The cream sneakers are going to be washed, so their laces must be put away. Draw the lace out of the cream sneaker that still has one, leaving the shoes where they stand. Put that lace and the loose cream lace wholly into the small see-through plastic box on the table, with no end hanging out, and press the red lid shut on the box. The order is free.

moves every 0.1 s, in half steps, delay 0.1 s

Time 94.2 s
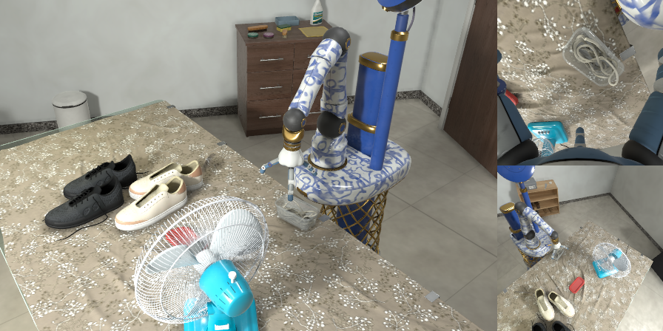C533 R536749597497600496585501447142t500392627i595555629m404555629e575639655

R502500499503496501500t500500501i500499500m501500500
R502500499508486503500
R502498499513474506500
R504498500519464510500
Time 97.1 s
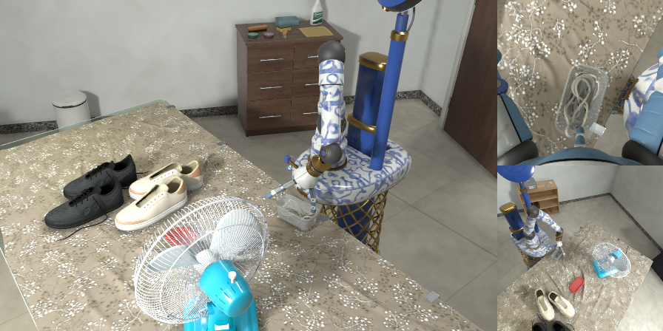C533 R536764599451584523575527561142t500392628i594554630m407554630e567646631

R472532494
R474520506
R474506517
R473488513
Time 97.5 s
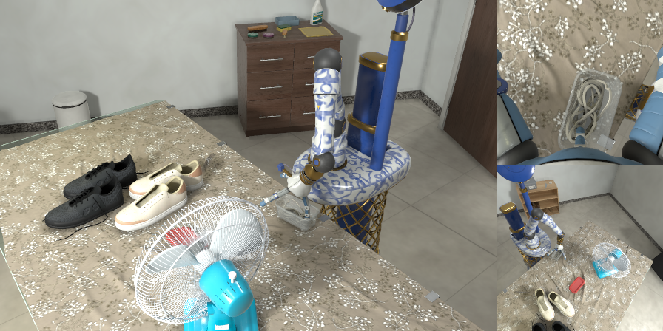C533 R530769599451584523575527561142t500392628i594554630m407554630e564648628

R473474502
R476460494
R480448493
R482438492
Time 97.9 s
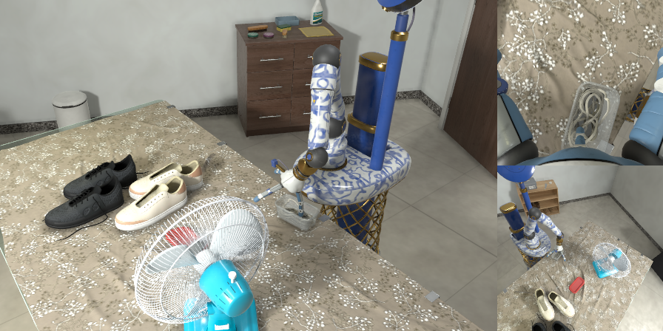C533 R525763599451584523574527561142t500392628i594554630m407554630e565645634

R484438493
R487446494500502500500
R490458496
R495478498
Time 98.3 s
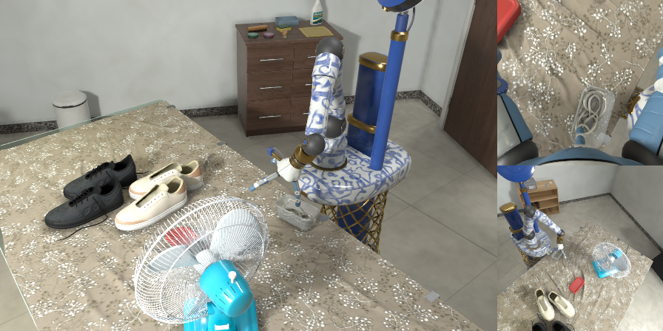C533 R522750598451584523575527561142t500392628i594554630m407554630e569642641

hold
hold
hold
R488500496494498502500t500505504i494497504m506497504
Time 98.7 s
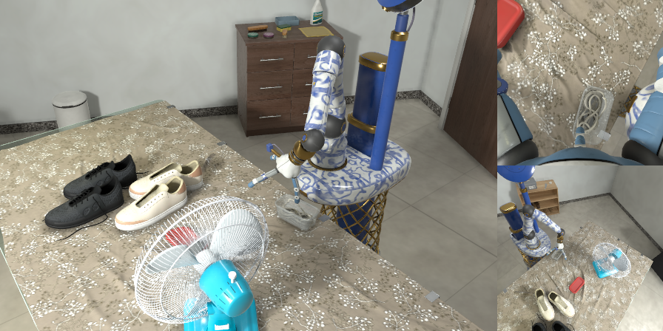C533 R521749598451584523575527560142t500392628i594554630m407554630e569642642

R472500490488496503500t500511508i489494508m511494508
R457500483482496503500t500511508i489494508m511493508
R444502477474494506500t500512509i490494508m510494508
R433502473470492506500t500511508i494497504m505497504
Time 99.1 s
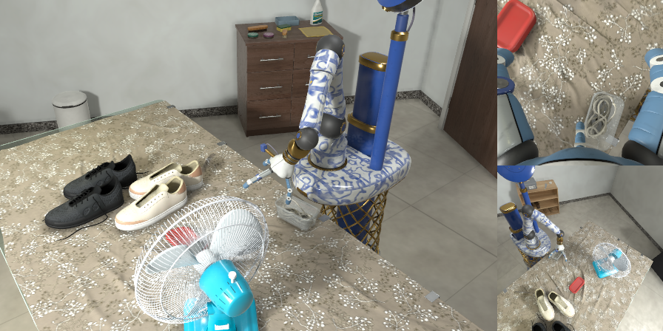C533 R512749594448585511572537559142t500403637i583548638m417548638e568642643

R425502470466492507500t500509506i495497504m504498503
R417506466466492507500t500504503i495497504m505497504
R412510464467492505500t500502501i496498503m504498503
R409514461472494500500i496498502m505497503
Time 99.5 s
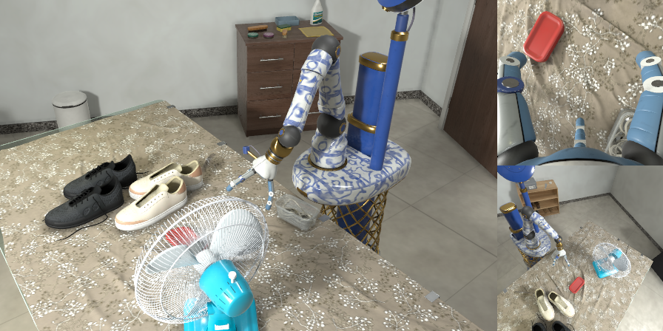C533 R495750585446583488568552552142t500411643i577545643m423545642e563643642

R409518461479494496500i499499501m501499501
R406524460484494493500i496498502m504497502
R406526460490496491500t500505502i491495504m509495504
R408530459495498487500t500500501i501500500m499501500
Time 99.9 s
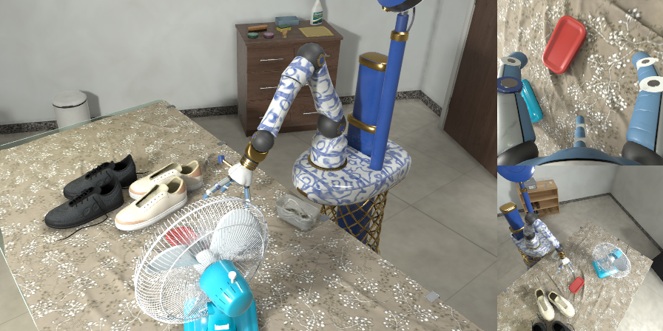C533 R476755576451584477569554548142t500413643i573542645m427542645e547650637

R410532459497498486500t500499500
R421528465497498488500
R434524470498498490500
R454518477499498492500
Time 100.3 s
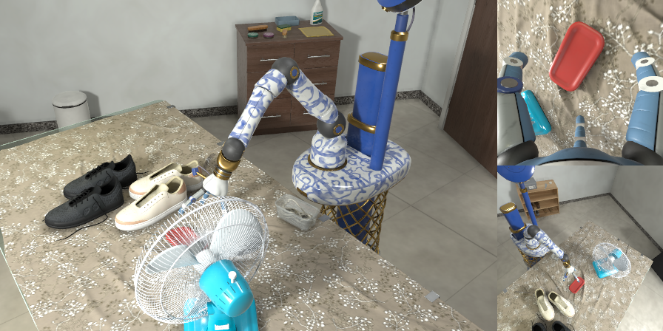C533 R459761568460588476574547549142t500412643i576543644m424544644e527662636

R471512486498498494500m500500499
R487504494
hold
hold
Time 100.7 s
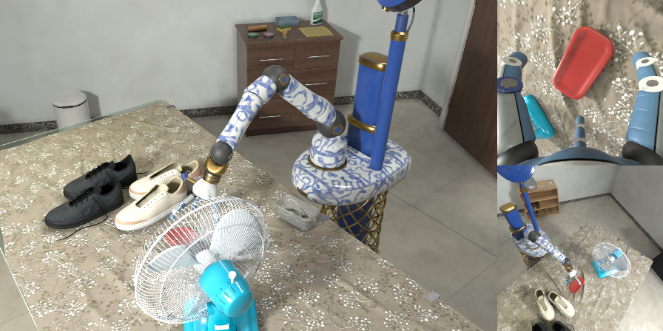C533 R455763566462589475574545549142t500412643i576543644m424544643e523666637

hold
R497506499502500495500t500501501i499500500m501500501
R494514496504498488500
R491526495504496479500
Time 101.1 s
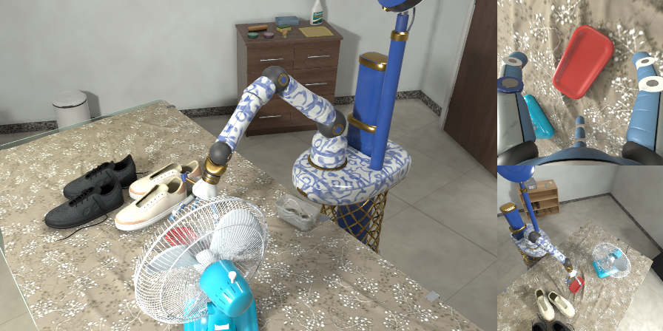C533 R454764566466591476576542550142t500412644i576543644m424544644e520669637

R490534496505494474500
R488536496506492472500
R490536496506492472500
R492534497504496477500
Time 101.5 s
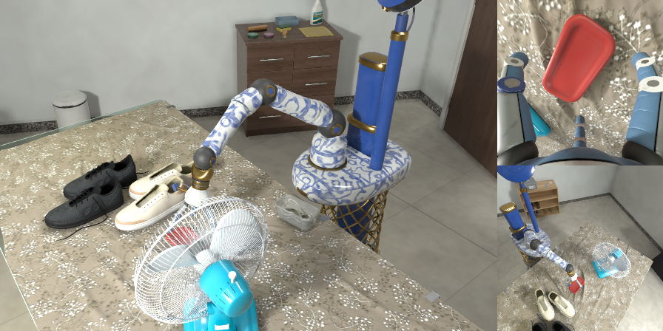C533 R452772565486597480580523556142t500413644i575543644m425544644e510683636

R494532496502498484500
R496530495
R498530494
R500526494500500500500
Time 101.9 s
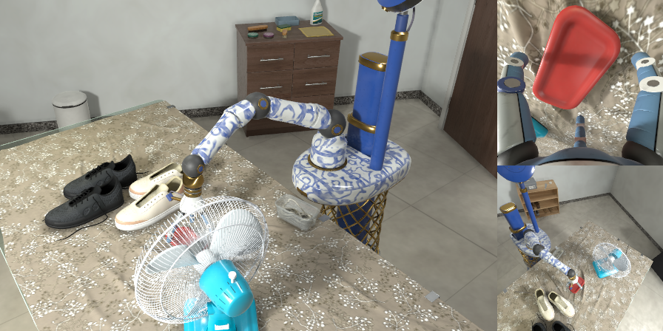C533 R452779564494598481581516557142t500413644i575543644m425544644e507692634

R500522496
R499514498
hold
hold
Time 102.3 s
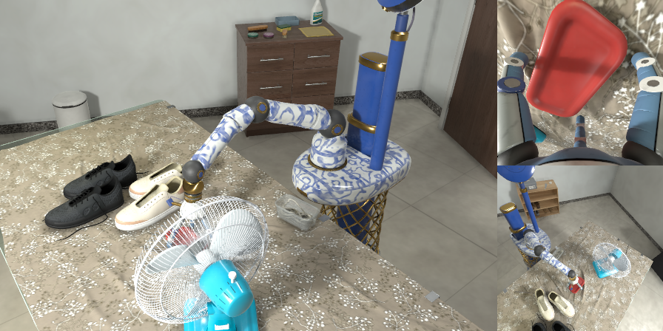C533 R451782563494598481581516557142t500413644i575543644m425544644e506694633

Rt500504502i498499502m503498502
Rt500509503i493496503m508495503
Rt500512502i489494502m511493502
Rt500510501i489494502m510494501
Ri499499501m510494500
Ri501501501m509495500
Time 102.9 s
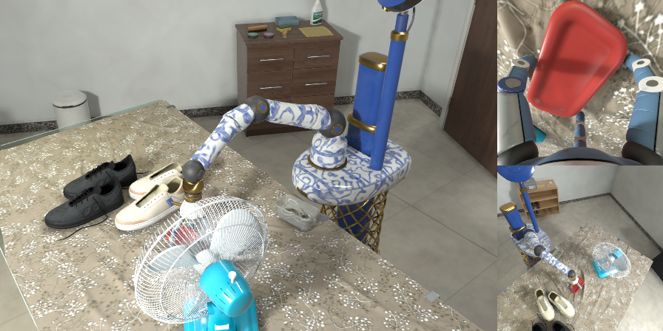C533 R451782564494598481581516557135t500425647i568539645m437537647e506694633

Rt500505500m504497500
Rt500508500m504497500
Rt500500501i495497502
Rt500502502i488493504m510493502
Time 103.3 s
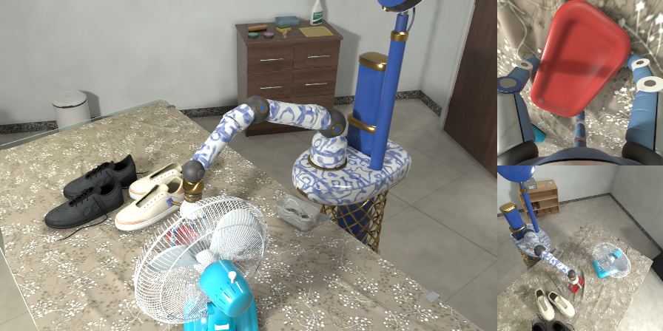C533 R451782563494598481581516557130t500429646i570541646m442535646e506694633

Rt500507503i482490505m515490502
Rt500511502m515490501
Rt500513501i483490503m512490500
Rm511489500
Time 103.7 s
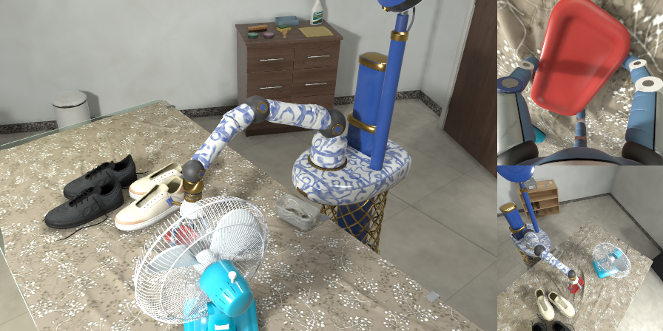C533 R451782564494598481581516557125t500427648i567538647m447534647e506693633

R499502498t500512502i485491503m511488500
Rt500512502i489493502m511487500
hold
R499502498t500513502m510485500
R501488502
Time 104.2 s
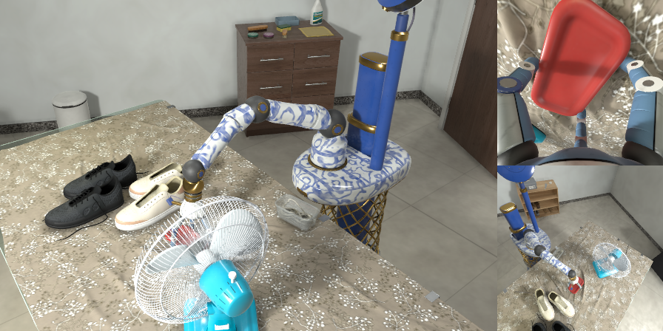C533 R451782564493598482581516557122t500428647i563536648m447534647e507693632

R502470506
R504456509t500512502i497496501m510484500
R506450509
R510452509i499496501m509483500
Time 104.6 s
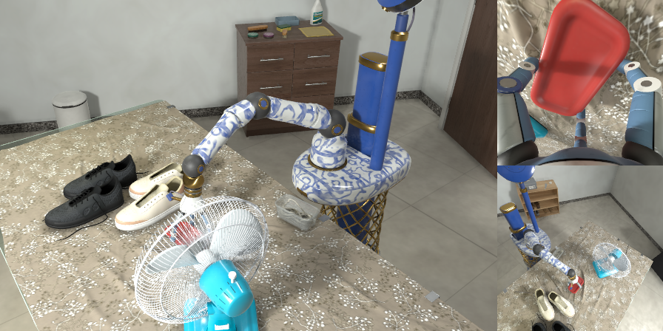C533 R452775565494598481581516557119t500427647i558534649m447532647e508688635

R518454512498498501500
R538454515498496501500
R559454517496494501500
R579456520494494502500t499513502i500496500
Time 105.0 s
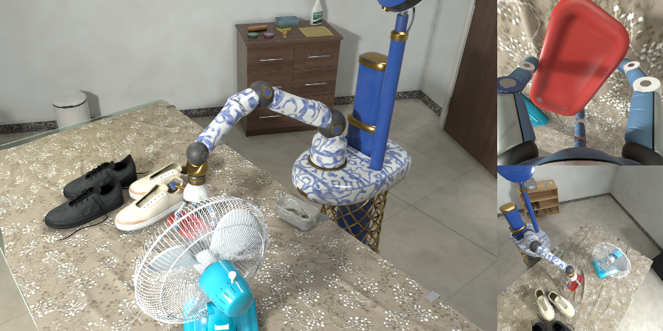C533 R458765568493598479580518558120t500426647i559534649m446531647e513676642

R595458522494492502500
R602462524496492501500
R605468525497492499500e556438542
R607474524502492495500t499514502i501496500m509486500e546452540
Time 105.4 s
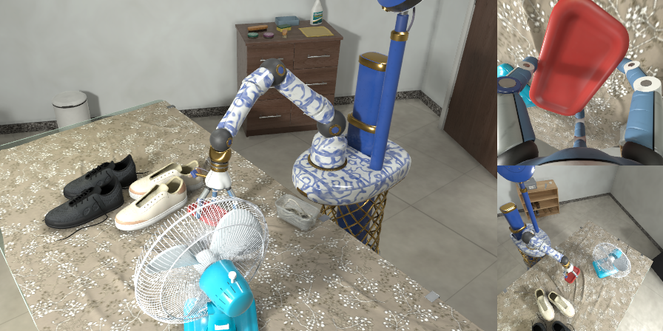C533 R479756573491596475576523561120t500426647i559533649m446531647e526659651

R607482526507492491500t499514502
R609490525511492485500t499514502
R609496525514490481500t499514502
R605502525518490480500t499515502m510486500
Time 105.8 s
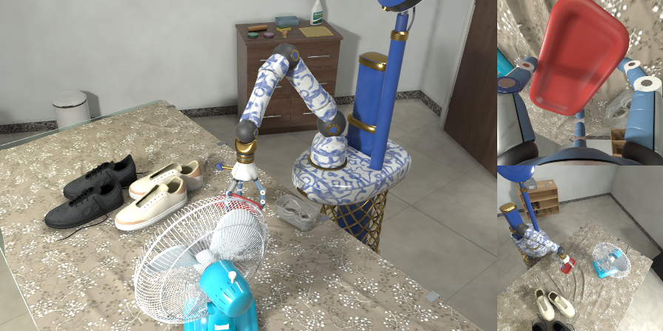C533 R502753579499598480573514567120t500426647i560533648m447531647e535652655

R602506524520492479500t498515502
R597508521518492480500t498515503
R584506520516494481500t498514503
R560504515512496487500t498514503
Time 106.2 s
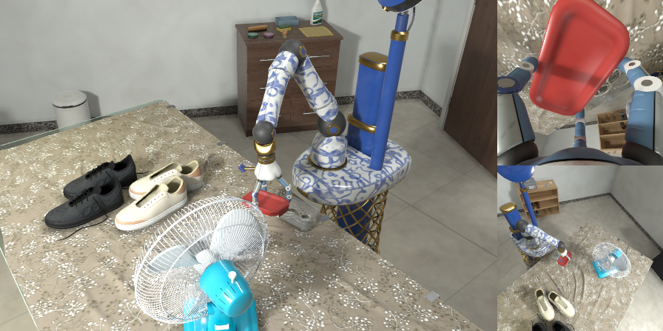C533 R524755585513599493570496571120t500426646i560533648m447531647e539650654

R538504508507496491500t498515503m509486500
R519502503t498515502
Rt498515502
Rt498515502
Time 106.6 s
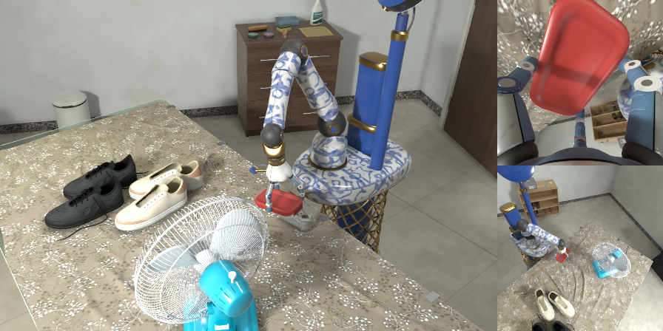C533 R531755587518598498568489572120t500426647i560533648m447531647e539650653

R500500500502500499500t498515503i499496501
Rt498515503
Rt498515503
R503498501t498515502
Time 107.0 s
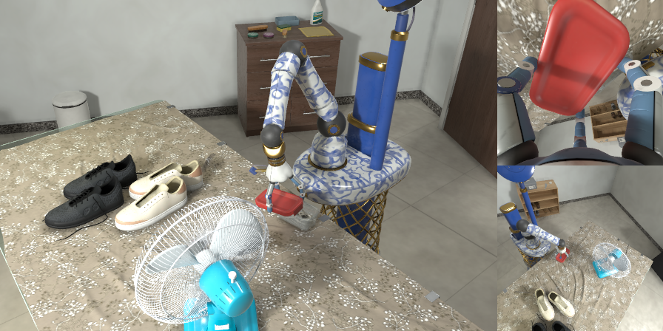C533 R531756587519598499568488572120t500426647i560533649m447531647e538650653

R515502511t498515502
R529506523t498515502
R544508534502498499500t498515503
R553510541504498500500t498515503
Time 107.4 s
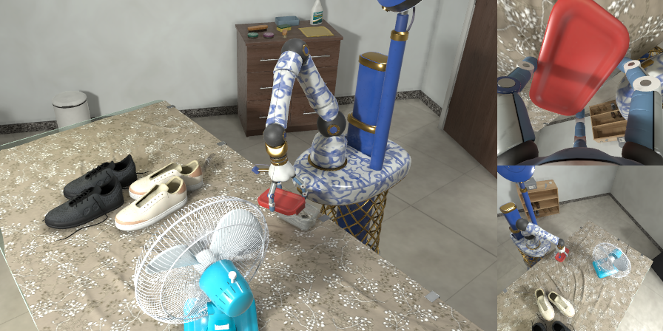C533 R535756590519598499568488572120t500426646i560533649m447531647e543647655

R551514540t498515503i499497500
R544516534t498515503
R525522520502500499500t498515502
R513526510t498515502
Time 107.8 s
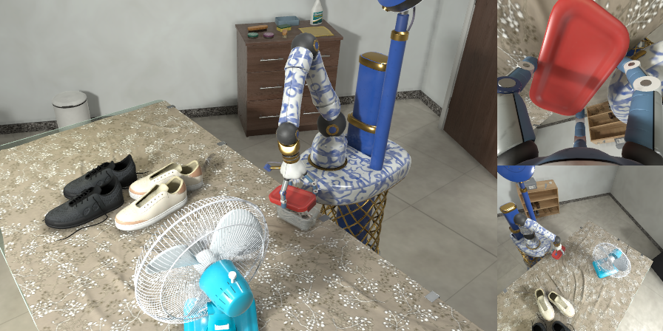C533 R545760598518598501568487573120t500426647i560533649m447531647e549645656

R503528503t498515502
R503528501t498515502
R506520500t498515503
R511508500t499515503
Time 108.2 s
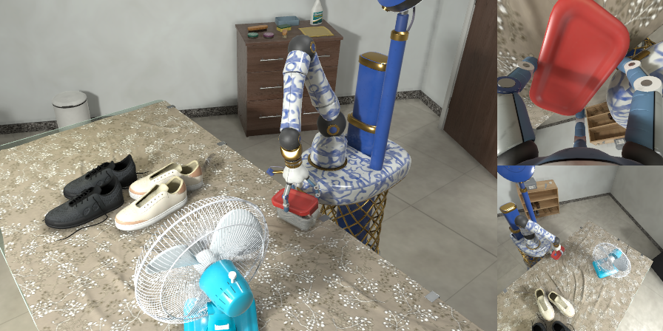C533 R547766599519598502567486572120t500426647i560533649m447531647e544647654

R513500501t499515503
R515500500t498515502
R513504501500500504500t498515502
R509506501499500509500t498515502
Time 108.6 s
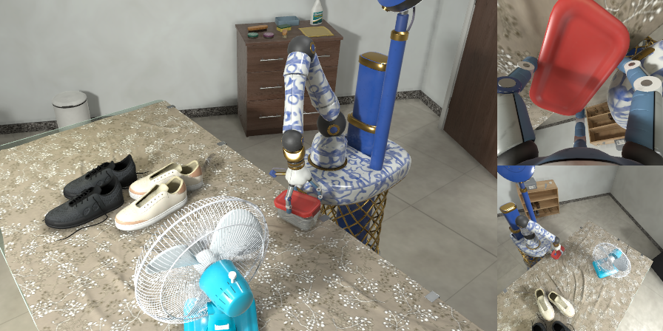C533 R550767599518598502568486572120t500426647i560533649m447531647e546646653

R506510500500500511500t499515503
R507512501501500513500t499515503
R506510500499500513500t499515503
R507510501499500513500t498515502
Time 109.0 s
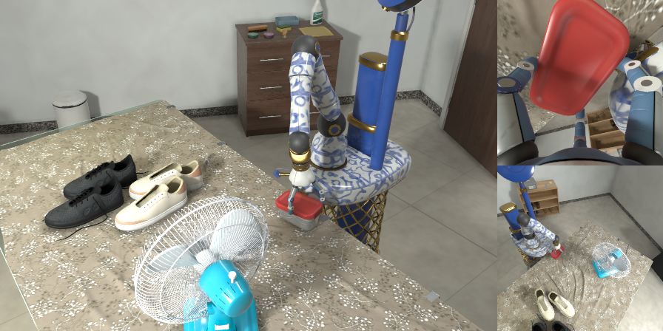C533 R551769599509600502569492572120t500426647i560533649m447531647e551645650

R507512501499500513500t498515502
R506512500499500513500t498515502
R506508500500498511500t499515502
R504506500499498509500t499515503
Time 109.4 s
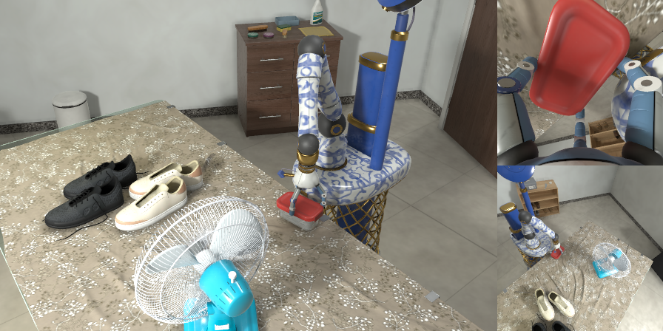C533 R552772599500600501569500573120t500426647i560533649m447531647e555644647

R503504501t499515503
Rt499515503
Rt499515503
Rt499515503
Rt499515502
